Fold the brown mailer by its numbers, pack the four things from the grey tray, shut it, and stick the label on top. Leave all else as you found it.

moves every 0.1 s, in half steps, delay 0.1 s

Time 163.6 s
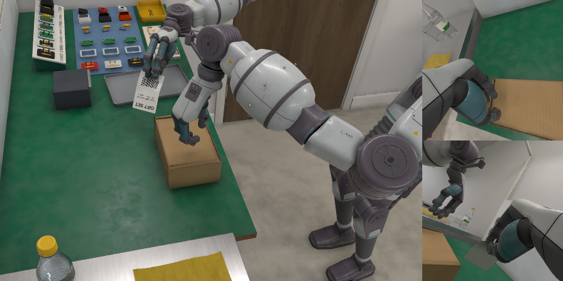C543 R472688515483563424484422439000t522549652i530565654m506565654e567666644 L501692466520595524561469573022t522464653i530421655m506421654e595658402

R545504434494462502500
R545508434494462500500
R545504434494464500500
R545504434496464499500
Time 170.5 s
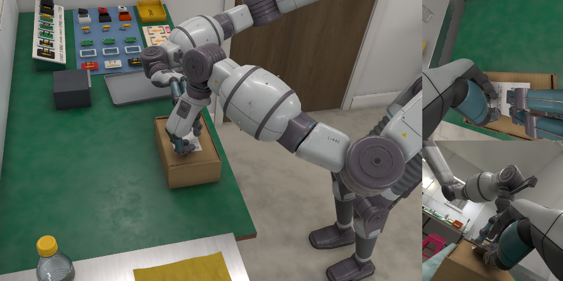C543 R491703492528556422518417447027t520531654i530578654m506578654e553674610 L498708474527590534558457569021t522464653i530424654m506421654e593665410

R489500524500500500500t502504500
R489496524t502504499 Li500480503m499496502
R489496524
R487494527t502503499 Li499478504m499494503
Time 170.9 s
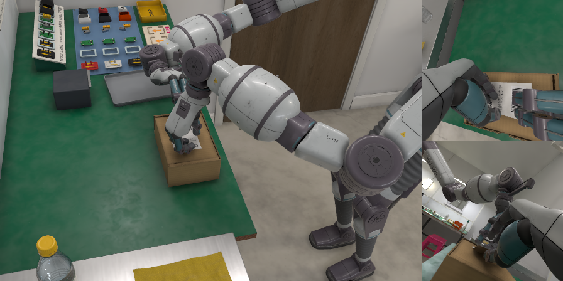C543 R490703496528556422518417447024t521534654i530578654m506578654e554674612 L498708475527590534558457569020t522464654i530424654m506423654e593666410

R485494534t501503499
R484492543 Li499477504m499493503
R483496545t499501500
R482484550t499501500 L503518497496498499500m500494502
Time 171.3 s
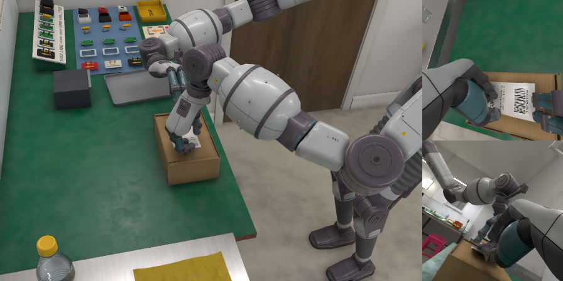C543 R487701506527556422518417447021t522537653i530578654m506578654e554672616 L498707475527590533559457569021t522464654i530423654m505421655e593665410

R479464553 L503508501491498505500i500477503
R480450556 L502496506487500506500
R480446558 L500488508486500509500
R485460546 L500490508488498508500m500502499
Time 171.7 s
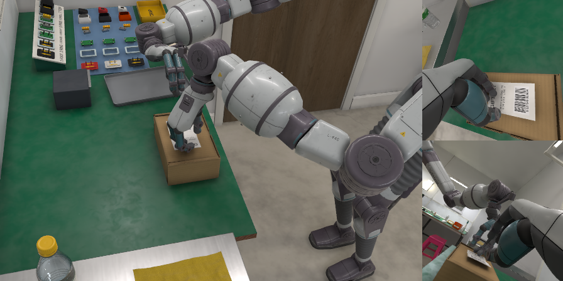C543 R483690518527556422518417447021t522537653i530578654m506578654e554667624 L498705476520595526561467572033t522464653i530404657m505416657e592665410

R493482523 L502496506i500495500m500504498
Li500510499
Li500518498m500503499
Li500517498
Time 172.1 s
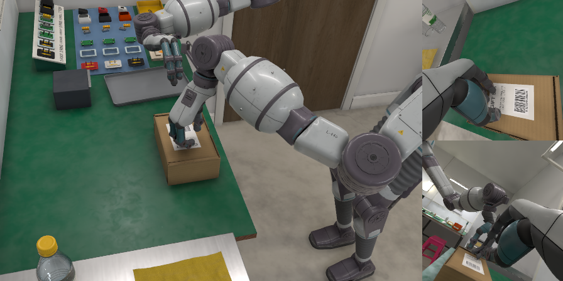C543 R483689519528556422518417447021t522537653i530578654m506578654e554665626 L498705477519595524561469573026t522464653i530414656m505420655e592664410

hold
Li500504499
R501504502 L500504500
hold
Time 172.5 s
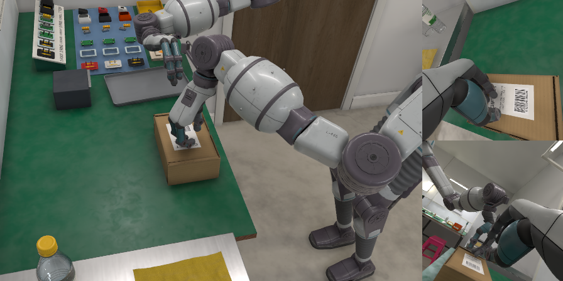C543 R483689520528556422518417447021t522537653i530578654m506578654e554665626 L498705477519595524561469573022t522464653i530421655m505421655e592664411

hold
hold
L496502526490502507500
R502502499 L491504553479502515500
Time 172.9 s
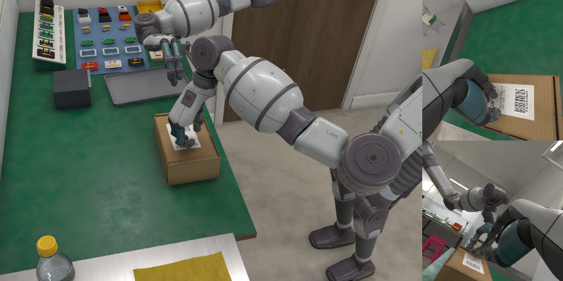C543 R483689519528556422518417447021t522537653i530578654m506578654e554665626 L497705478518596522561472574022t522464653i530421655m505421655e591664412

L489508566476500518500e469498541
L490514557480500517500
L495528531488500510500
L499534509
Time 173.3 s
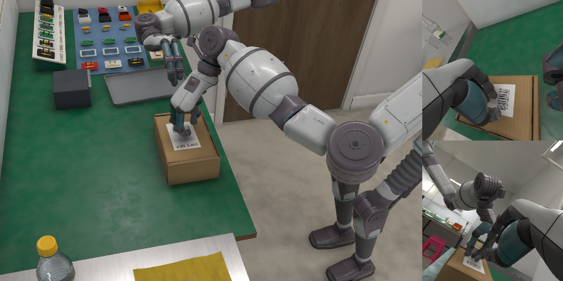C543 R483689520528556422518417447021t522537653i530578654m506578654e554666626 L495709489506600508564490577021t522464653i530423654m505421655e586665420

L499504503
L498482515
L489482539i500498501e477488528
L484494557e472492544
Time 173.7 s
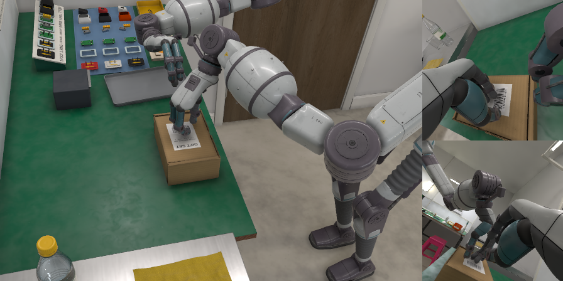C543 R483689519528556422518417447021t522537653i530578654m506578654e554665626 L493706494507599508564489576022t522464653i530420655m505421654e583664423

L490520543e483506534
L496534516
L499524498
hold
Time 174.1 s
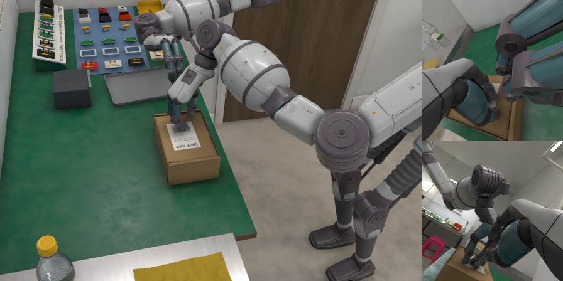C543 R483689519528556422518417447021t522537653i530578654m506578654e554666626 L492709498505600508564491577021t522464653i530423654m505421654e581665427

hold
Li500496501
Rt500498500i499503500m500503500 L503516501t500501500i500494501m500498500
Rt500494500i499507500m500506500 L501502504t500505500i500490501m501494500
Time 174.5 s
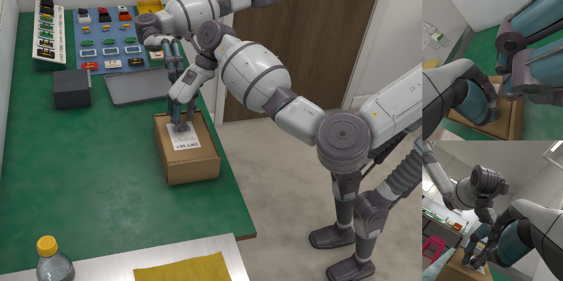C543 R483689520528556422518417447021t522537653i530578654m506579654e554666626 L492709498505600508564491577021t522464653i530423654m505421654e581665427

Rt500491500i500510500m500509500 L501482502t500508500i500485501m501489500
Rt500489500i500511500m500511500 L502458480503500495500t500510500i500481501m500489500
Rt500489500i500511500m500511500 L509436455505500494500t500511500i500488500m500489500
Rt500490500i500510500m500510500 L516432443505500496500t500511500i500493500m500491500e513468448
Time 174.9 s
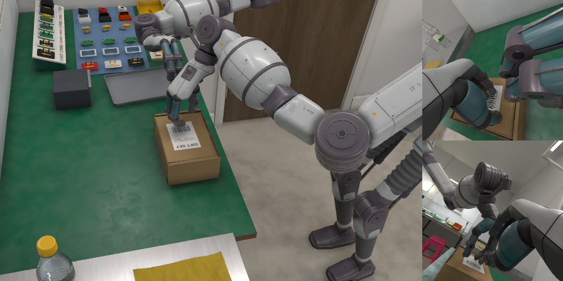C543 R483689520528556422518417447049t521524653i530593654m506593654e554666626 L494699493508599510563487576050t521476654i530403655m506407654e582663424

Rt500493500 L517432438505500496500i500498500m500494500e513462446
L515434441505500494500e510438436
L513438448505500494500e504414432
L506460467e503436455
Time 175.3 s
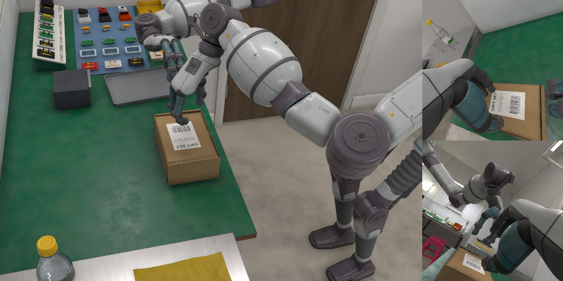C543 R483689520528556422518417447058t521519653i530597654m506597654e554666626 L497685481510599513563484576059t521481654i530402655m506403654e584650410

hold
hold
hold
hold
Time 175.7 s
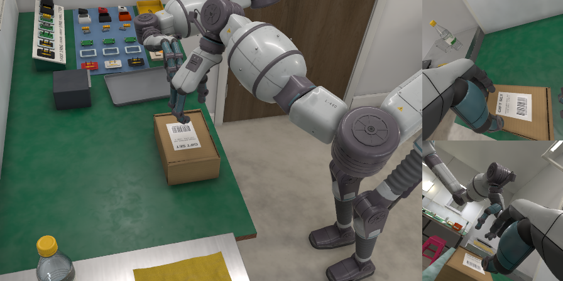C543 R483690520528556422518417447059t521519653i530597654m506597654e554666626 L497685481511599513563483576059t521482654i530402655m506402654e584647409

hold
hold
R499498498 L500500500
L500500500
R500500500
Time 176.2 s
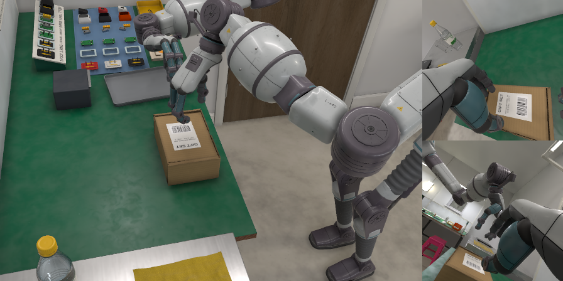C543 R483689519528556422518417447059t521519653i530597654m506597654e554665626 L497685480511599513563483576059t521482654i530402655m506402654e584647409

hold
hold
hold
hold
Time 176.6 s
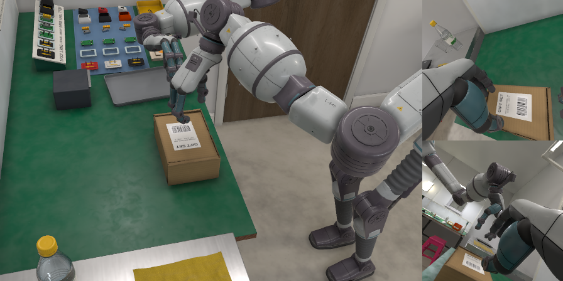C543 R483689519528556422518417447059t521519653i530597654m506597654e554665626 L497685480511599513563483576059t521482654i530402655m506402654e584647409

hold
hold
hold
hold
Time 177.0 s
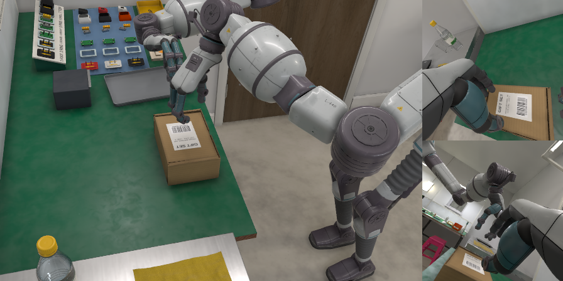C543 R483689519528556422518417447059t521519653i530597654m506597654e554665626 L497685480511599513563483576059t521482654i530402655m506402654e584647409

done
